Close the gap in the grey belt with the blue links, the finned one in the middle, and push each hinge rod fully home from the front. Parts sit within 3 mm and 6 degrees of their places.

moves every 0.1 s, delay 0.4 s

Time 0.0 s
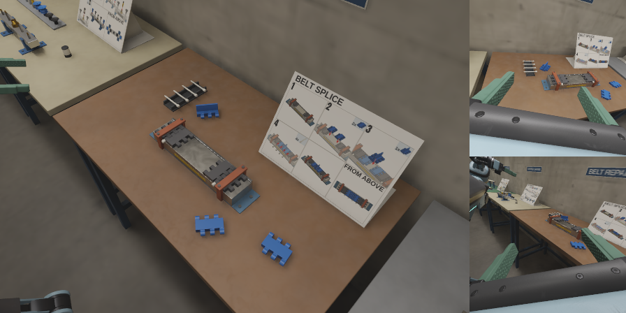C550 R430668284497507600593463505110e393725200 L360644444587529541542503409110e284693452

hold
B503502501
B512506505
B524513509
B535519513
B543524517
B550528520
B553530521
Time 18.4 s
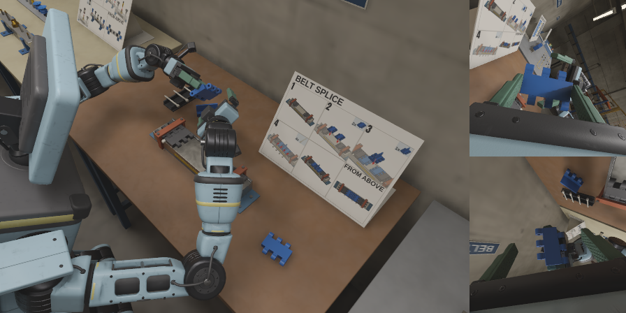C550 R491667435493536593433568469109e483698327 L482663448572512432460427444082e374691498

R525531456477488475500 L501541476532513508500
R525531455477486475500 L500540476532516507500
R526531453478483475500 L499537476529519505500
R526530451480480475500 L499532477525520503500
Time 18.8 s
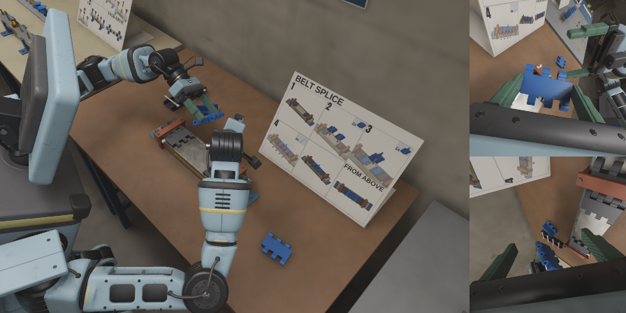C550 R502679416505568574463570439109e486688315 L483680437561553441461455420082e381679496

R525529449482478476500 L498527481519518502500e518492483
R524526449485476477500 L498522489511513501500
R524523448488474479500 L499516496505507500500
R523521448490474482500 L500507499502503500500
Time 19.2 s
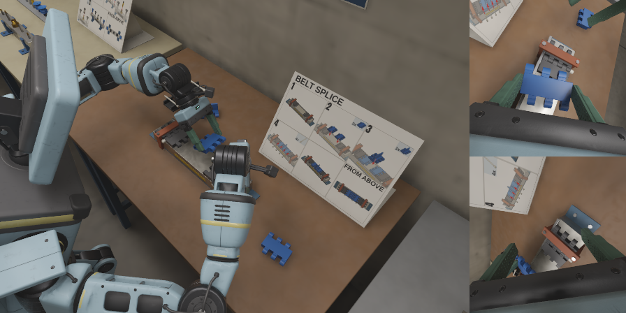C550 R513692396520584551504551414109e486685304 L483697427542580458442489419082e394673488

R522519450492474484500
R521519454493475487500
R517519464493479489500 L500500500
R510519479494484492500
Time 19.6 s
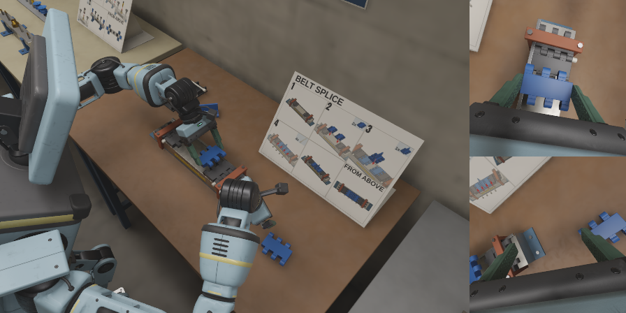C550 R524703373531585542548524416109e482686286 L483705423535587465430500429082e400672482

R504514491495490495500
R502506497
hold
hold
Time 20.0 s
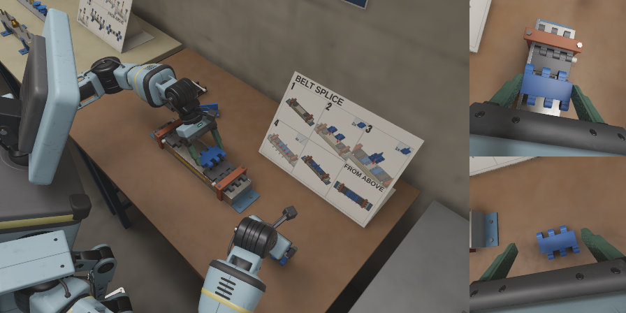C550 R531712355532584543577504436109e474687270 L483705422535587465429500429082e400671482

hold
L499501501
L498503501
L498505501
L498505501
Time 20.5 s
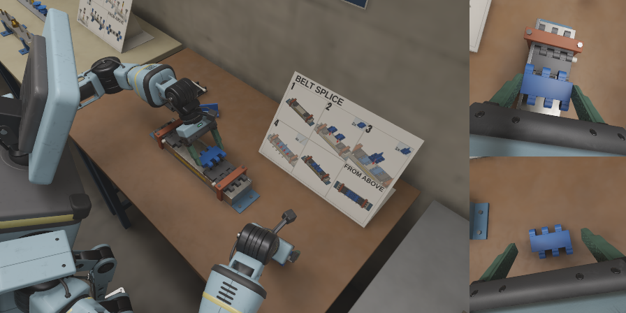C550 R532714353532585542580500441109e473688269 L483705422535587465429500429082e400672482

L498505501
L498505501
L498504500
L499503500
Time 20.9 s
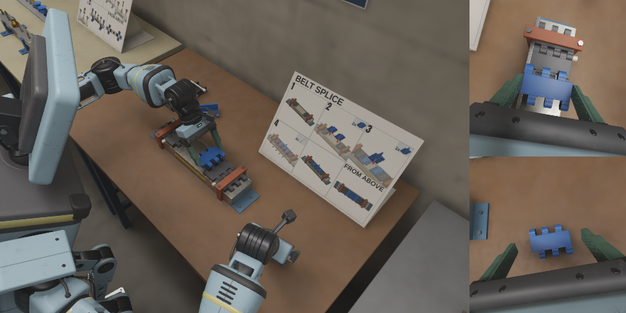C550 R532714354532585542580500440109e473688269 L482707423535587465429500429082e399672483

L500504500
L500505500
L500506500
L500506500
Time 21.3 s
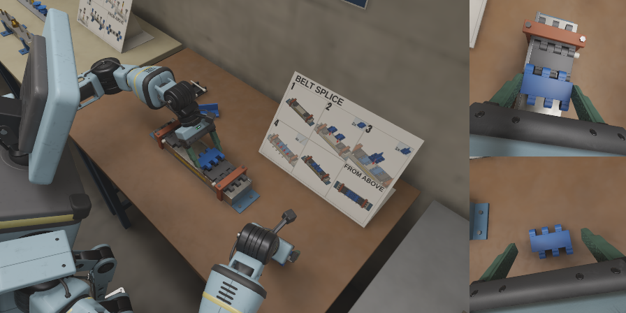C550 R532714354532585542580500440109e473688269 L481709423535587465429500429082e399673483

L500506500
L500505500
L500505500
L500504500
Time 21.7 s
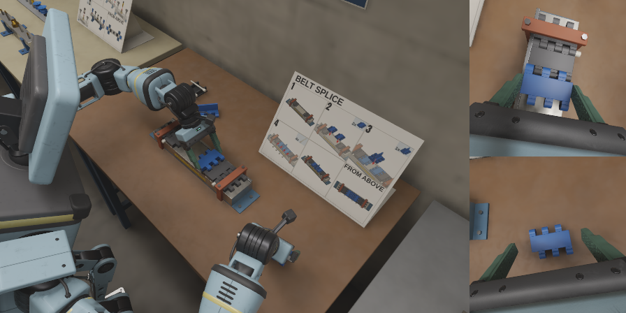C550 R532714354532585542580500440109e473688269 L481711423535587465429500429082e398674484

hold
L500502500
hold
hold
